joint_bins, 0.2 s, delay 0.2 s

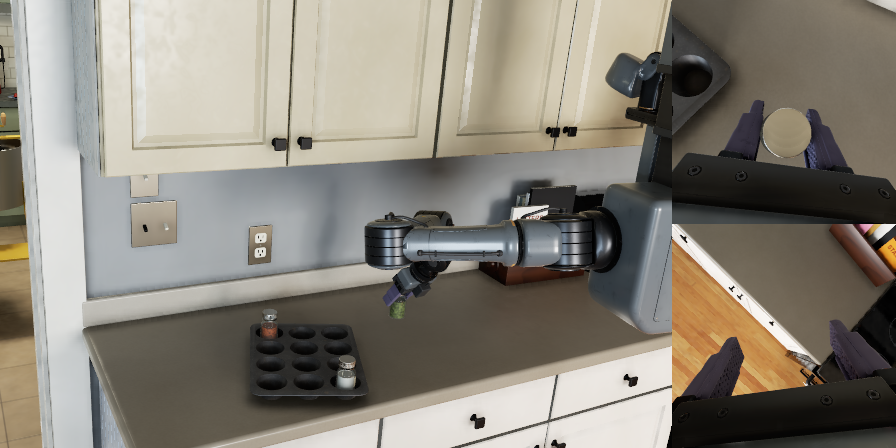R joints 67 119 -18 140 -72 49 -105, 274 -359 434, 42 33 -85, 86 -45 25, 94. L joints 73 71 -86 121 -65 -45 -29, 504 378 122, 58 22 -79, 35 -94 0, 43. Torso joints 585. Base. Camera -1091 1113 887, 90 -31 -31, -31 -95 6

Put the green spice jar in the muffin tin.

128 128 128 128 128 128 128 255 123 151 129 130 138 132 123 93 128 128 128 128
